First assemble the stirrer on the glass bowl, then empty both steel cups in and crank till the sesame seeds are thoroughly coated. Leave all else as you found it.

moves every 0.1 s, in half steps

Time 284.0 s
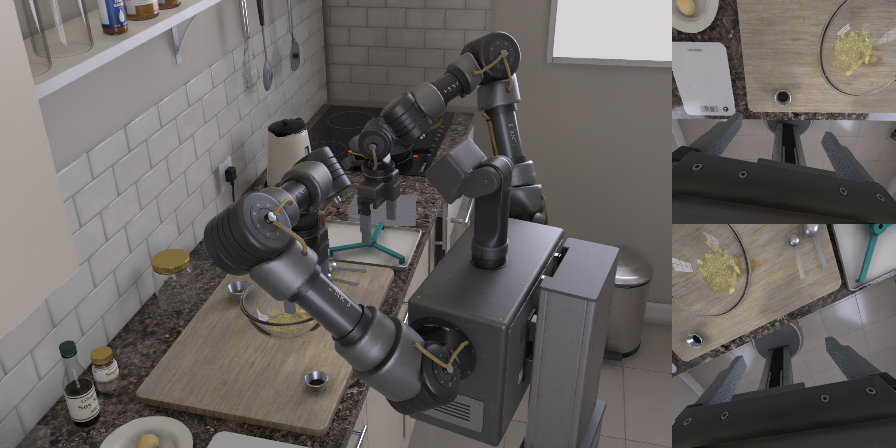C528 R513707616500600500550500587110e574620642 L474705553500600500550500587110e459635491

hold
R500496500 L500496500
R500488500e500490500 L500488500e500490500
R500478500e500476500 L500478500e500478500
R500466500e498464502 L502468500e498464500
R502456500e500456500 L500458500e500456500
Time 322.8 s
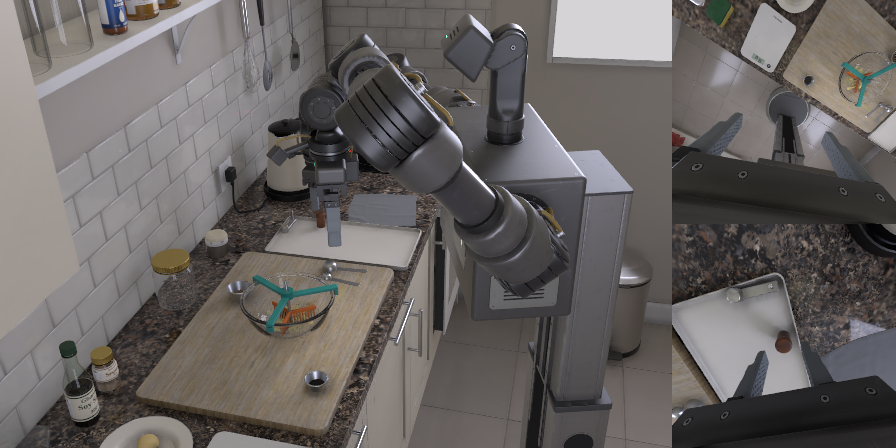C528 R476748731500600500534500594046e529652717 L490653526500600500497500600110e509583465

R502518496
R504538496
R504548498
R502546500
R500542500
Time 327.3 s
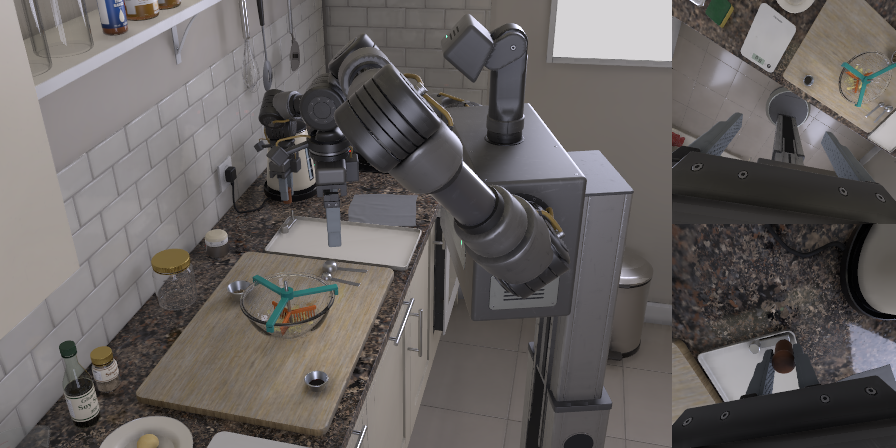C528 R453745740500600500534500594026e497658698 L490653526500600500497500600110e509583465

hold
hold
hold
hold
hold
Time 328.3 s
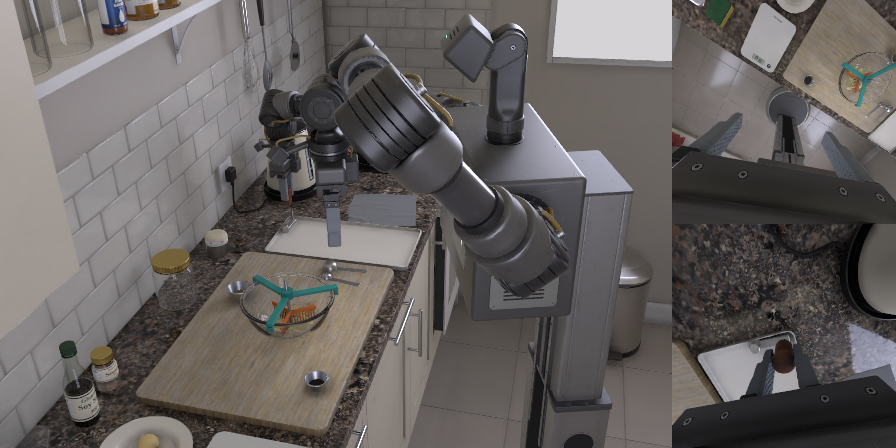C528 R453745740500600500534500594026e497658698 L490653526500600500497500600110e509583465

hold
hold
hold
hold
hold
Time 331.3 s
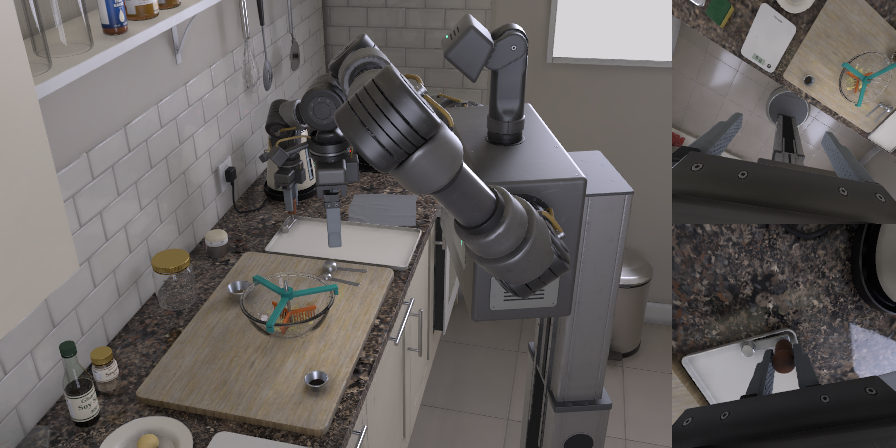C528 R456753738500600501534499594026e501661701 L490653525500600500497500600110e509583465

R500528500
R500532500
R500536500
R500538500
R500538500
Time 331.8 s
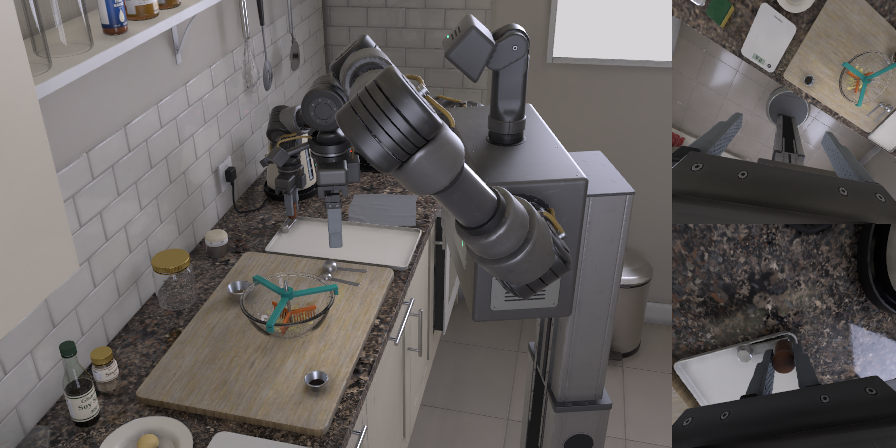C528 R456758738500600501534500594026e500665700 L490653525500600500497500600110e509583465

R500536498
R500530500
R500522500
R500514500
R500510500
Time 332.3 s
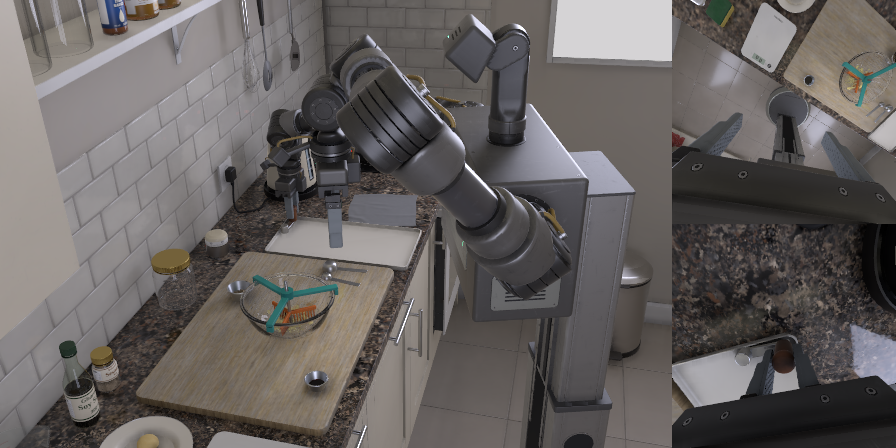C528 R456759738500600501534499594026e499667699 L490653525500600500497500600110e509583465

R500504500
R500500500498500500520
R500498500
R500496500
hold
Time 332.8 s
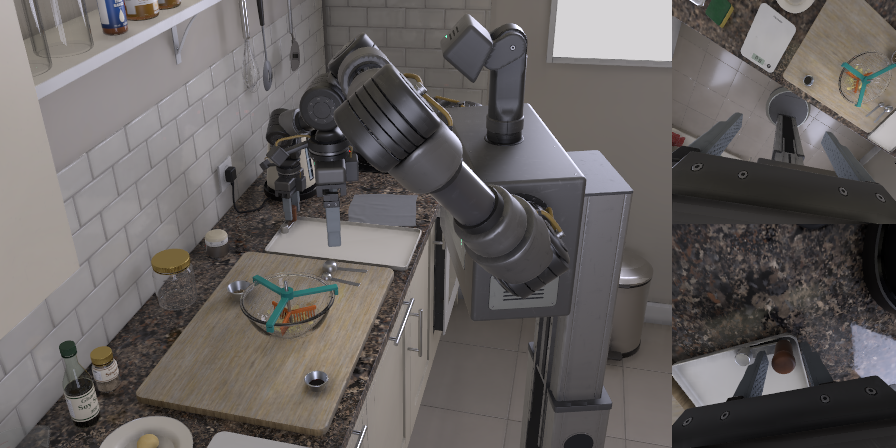C528 R455759738500600500534500594046e499666699 L490653526500600500497500600110e509583465

hold
hold
hold
hold
hold
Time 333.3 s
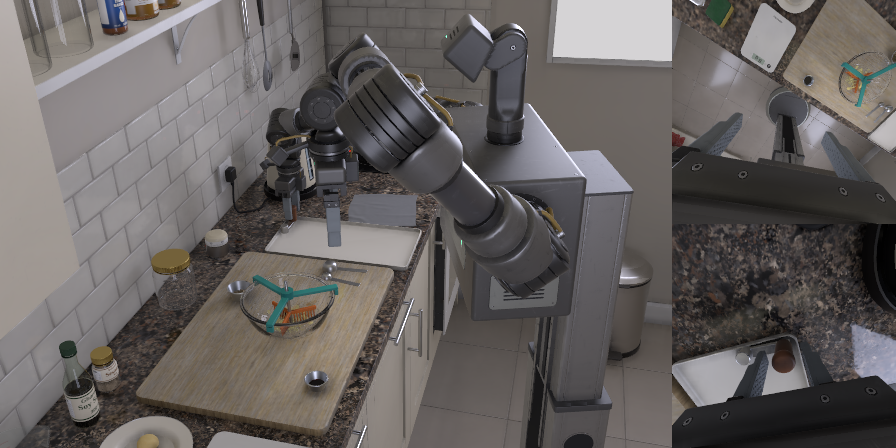C528 R455759738500600500534500594046e500666699 L490653526500600500497500600110e509583465

hold
hold
hold
R500480498
R500460496500500500494
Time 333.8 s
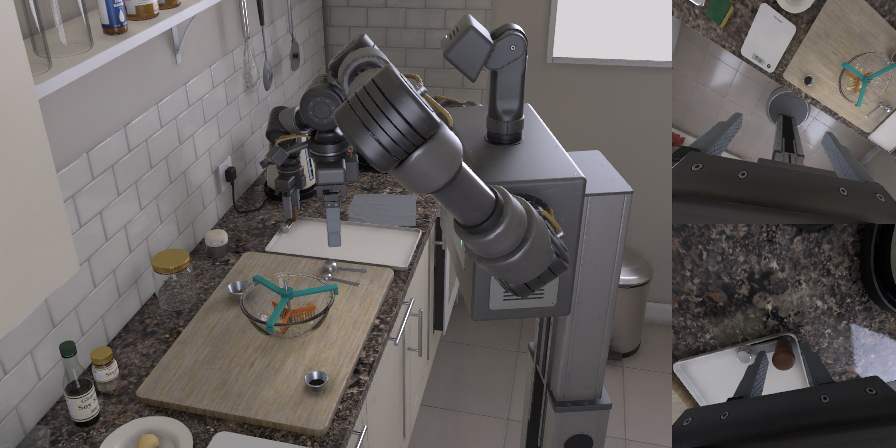C528 R455757738500600500534500594046e500665700 L490653526500600500497500600110e509583465

R495444484
R489442465
R481458444
R475482434500502500500
R479506444e496490500
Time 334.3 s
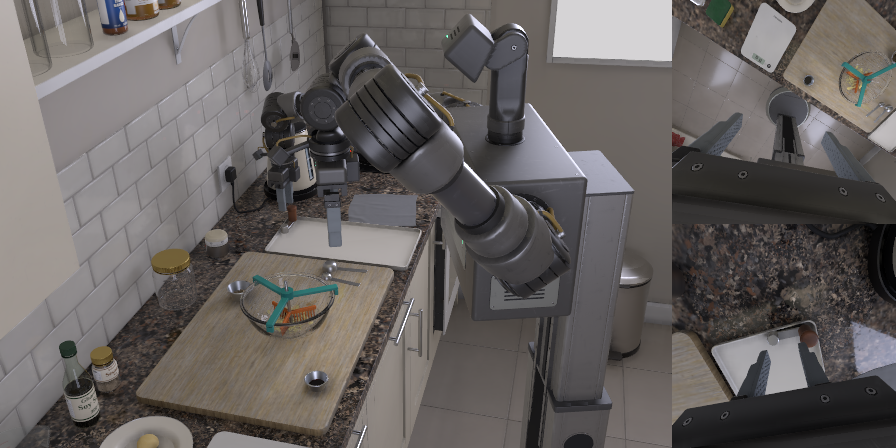C528 R451747727500600500535500594040e504656704 L490653526500600500497500600110e509583465

R485520465
R493518483
hold
hold
R502500500
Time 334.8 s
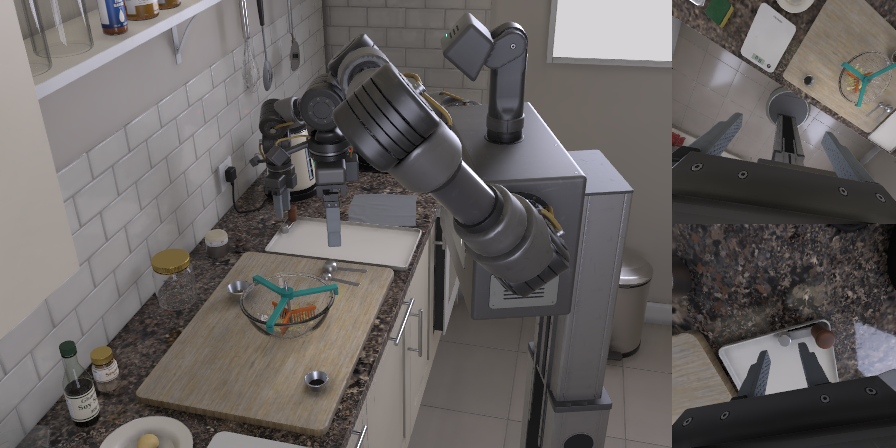C528 R450750724500600500535500594040e503656703 L490653526500600500497500600110e509582465

hold
hold
hold
hold
hold
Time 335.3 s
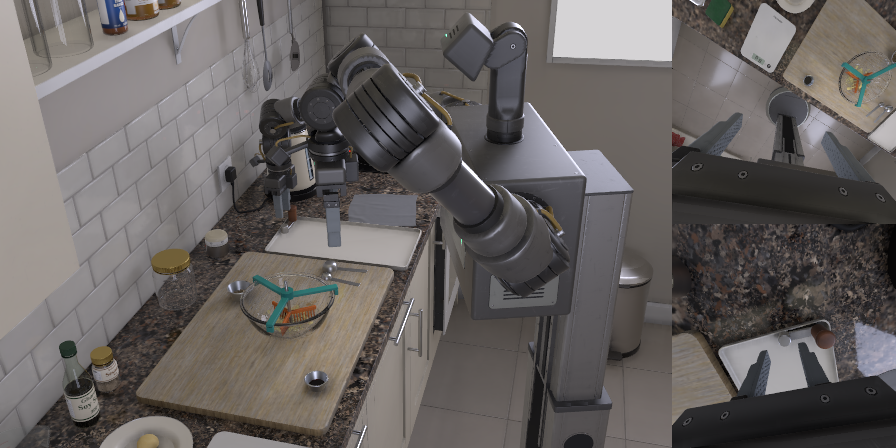C528 R450750724500600500535500594040e503656703 L490653526500600500497500600110e509582465

R502504500
R502526500
R500552500
R500562500
R500556500
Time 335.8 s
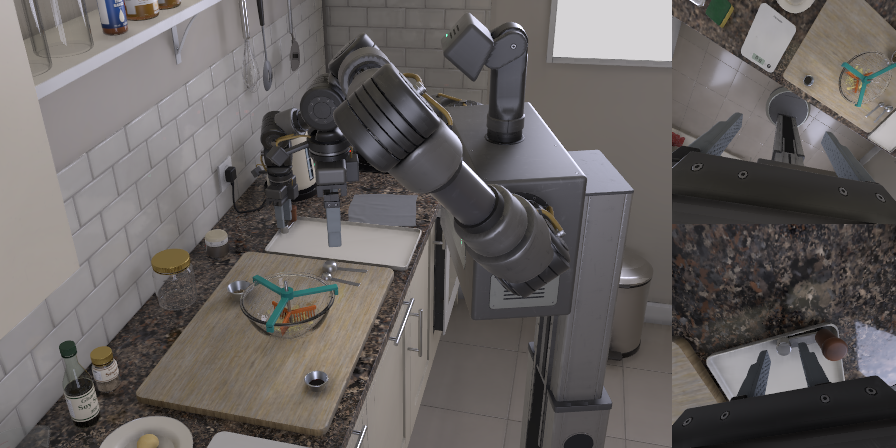C528 R450759724500600500535500594040e501661701 L490653526500600500497500600110e509582465

R500532500
R500512500
hold
hold
R500498498500502500460
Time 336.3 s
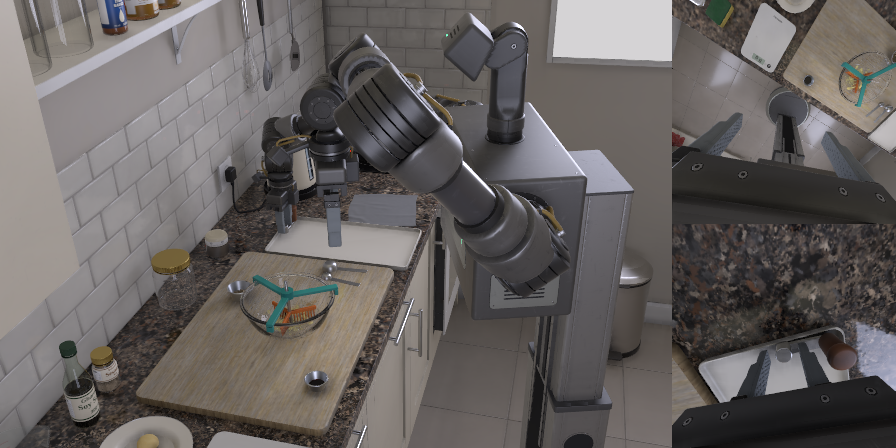C528 R450762724500600500535500594040e500664700 L490653526500600500497500600110e509582465

hold
R500500500
hold
hold
hold
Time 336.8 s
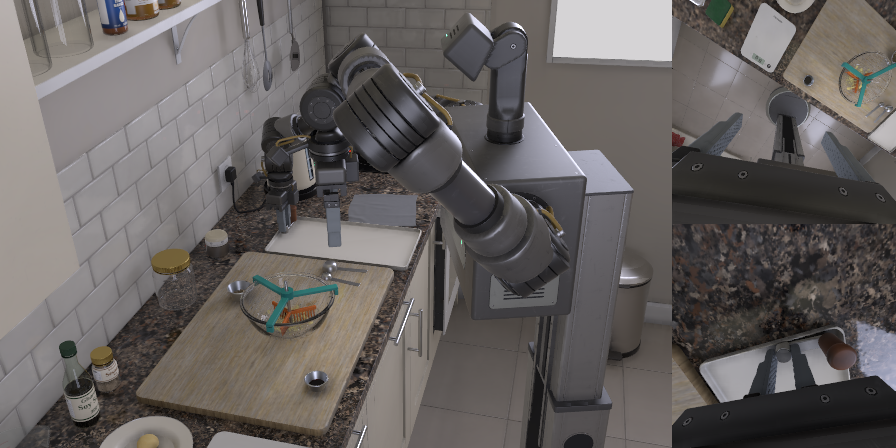C528 R450762724500600500536500593021e500664700 L490653526500600500497500600110e509582465

hold
hold
hold
R500476496500494500500
R501452488500484500500
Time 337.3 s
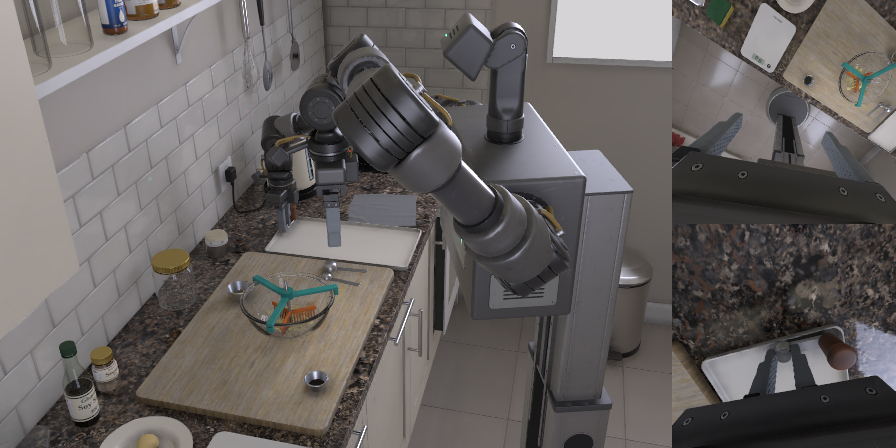C528 R450760724500600500533500594021e501663701 L490653526500600500497500600110e509582465

R503446468500462500500
R506458446500444498500
R507468436500432498500
R505474436500430500500e513466511
R505478440500430500500
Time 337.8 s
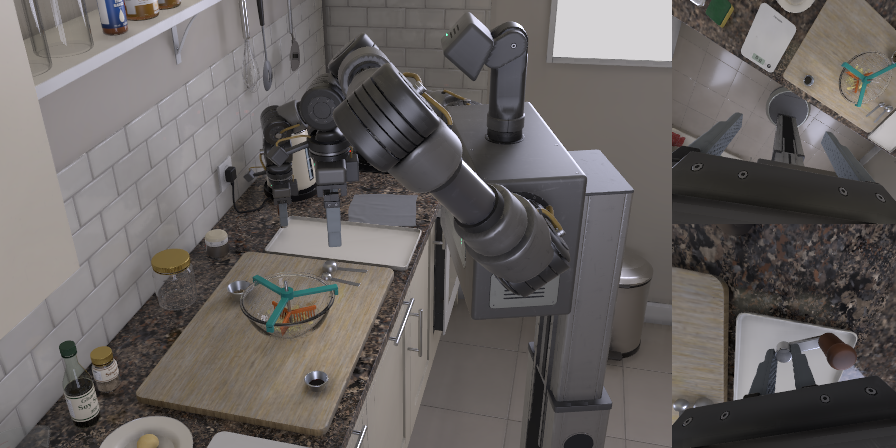C528 R451750711500600500483500599021e506654705 L490653526500600500497500600110e509582465

R503478442500430500500
R505480442500430498500
R505480444500430500500
R504480446500430500500
R504480448500430500500
